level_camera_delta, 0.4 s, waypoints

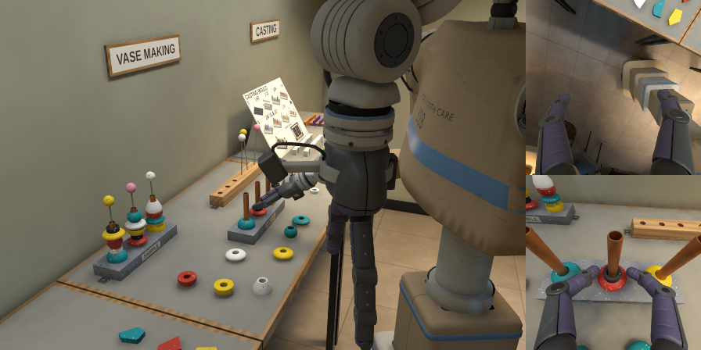R -11 571 1193, -76 57 31, 38 -1 93, 39, tips 0 -29 146, 0 27 147. L 82 270 379, 0 100 0, -3 0 100, 126, tips 0 75 146, 0 -74 147. Base. Camera 640, 0 38 93, 100 1 0

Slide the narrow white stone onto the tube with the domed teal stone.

R557462522500516500502t500500500i500502500 L500500500 B500500500
